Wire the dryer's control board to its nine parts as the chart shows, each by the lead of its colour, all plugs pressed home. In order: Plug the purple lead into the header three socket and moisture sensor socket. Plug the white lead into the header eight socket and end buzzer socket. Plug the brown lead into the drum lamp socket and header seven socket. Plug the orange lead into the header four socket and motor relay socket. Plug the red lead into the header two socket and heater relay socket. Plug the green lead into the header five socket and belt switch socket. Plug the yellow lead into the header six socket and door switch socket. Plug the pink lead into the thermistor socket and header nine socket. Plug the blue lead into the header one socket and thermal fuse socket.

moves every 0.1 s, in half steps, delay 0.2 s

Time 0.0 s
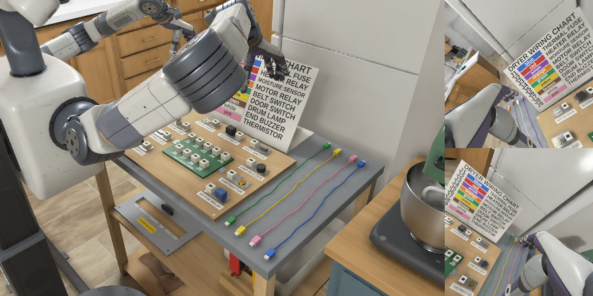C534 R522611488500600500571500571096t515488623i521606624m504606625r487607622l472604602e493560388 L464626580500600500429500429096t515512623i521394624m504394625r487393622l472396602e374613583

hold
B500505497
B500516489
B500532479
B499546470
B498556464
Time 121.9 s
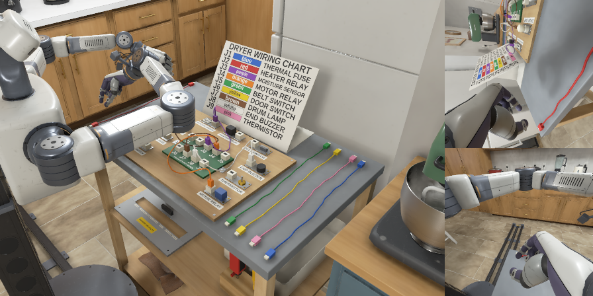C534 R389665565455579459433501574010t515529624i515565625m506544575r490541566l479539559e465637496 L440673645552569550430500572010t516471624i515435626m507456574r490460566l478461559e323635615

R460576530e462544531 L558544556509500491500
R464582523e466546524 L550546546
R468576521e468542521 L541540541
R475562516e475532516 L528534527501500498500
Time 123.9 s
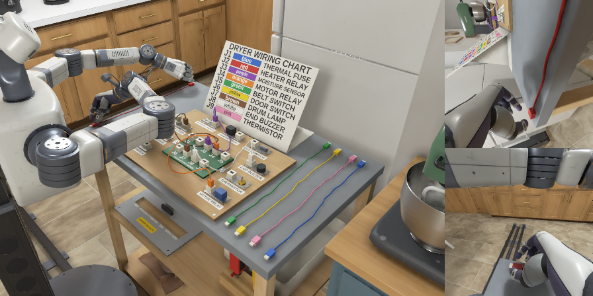C534 R373689578452576457434501575010t515529624i515565625m506544575r490541566l479539559e449651508 L459689663558560555431500572010t516471624i515435626m507456574r490460566l478461559e346648616

R501520503500506500500 L496518503
R501518503500504500500 L497518501
R500516500 L498518499
R500512500 L500512500
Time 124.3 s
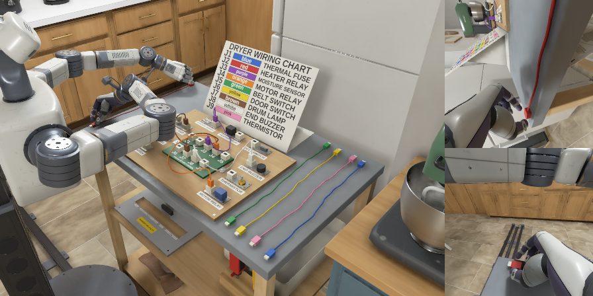C534 R373692578451576459436500577010t515529624i515565625m506544575r490541566l479539559e450653508 L458692664557561555431500572010t516471624i515435626m507456574r490460566l478461559e346649615

R500508500 L500508500
hold
L500504500
hold
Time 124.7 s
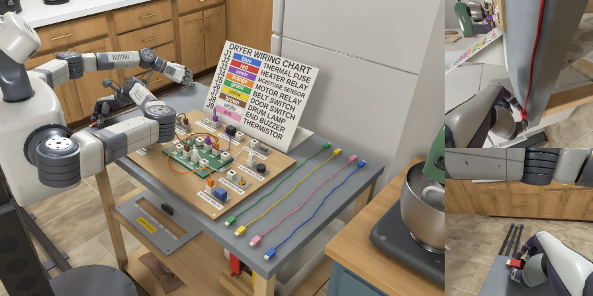C534 R373694578450576459436500577010t515529624i515565625m506544575r490541566l479539559e450654507 L458695664557561555431500572010t516471624i515435626m507456574r490460566l478461559e346651615

hold
R500502500
hold
hold
R498504499
hold
Rt499499500
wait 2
R498502499t499504500i500496500 Lt500495500i501506500
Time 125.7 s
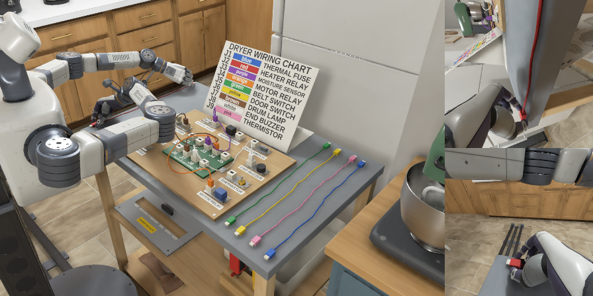C534 R373695578451576459436500577010t516529624i515565625m506544575r490541566l479539559e450654508 L458695664557561555431500572010t516471624i515435626m507456574r490460566l478461559e346651615

R498500499
Ri500496500 Li501507500
Rt499504500i500495500 Lt499500500i500503499
Rt499500500i500499500 Lt500495498i501507497
Rt500505498i501495498m500500499 Lt501489497i502511496m500500497r500500497l501500498
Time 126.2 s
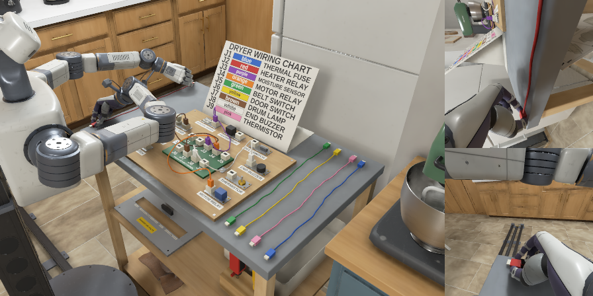C534 R373695578451577459436500577006t516532624i515561626m506544575r490541566l479539559e450654508 L458695664557561555431500572005t515468625i516440626m507456574r490460566l478461559e346651615

Rt500510497i501491497m500500497r500500497l500500497 Lt501485496i502512496
Rt500507498i501494498l501500497 Lt501486496m500500497r500500497l501499497
Rt500505499i501496499m500500497 Li502512496m500500497r500500497
Rm500500497r500500497l501501498 Li502513496m500500497l500500498
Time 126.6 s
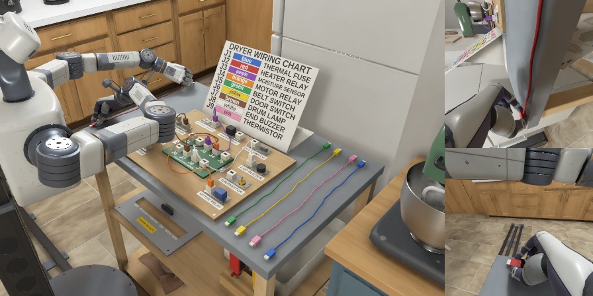C534 R373695578451577459436500577004t516533624i516559625m506544573r490541564l478539558e450654508 L458695664557561555431500572003t515467624i516441625m507456571r490460563l479461557e346651615

Rm500500497l500500498 Lm500500497r500500497l500500498
R502498501m500500497r500500497l500500498
Lt502488496m500500497r500499497l500499498
Rm500500497r499501498l500501499
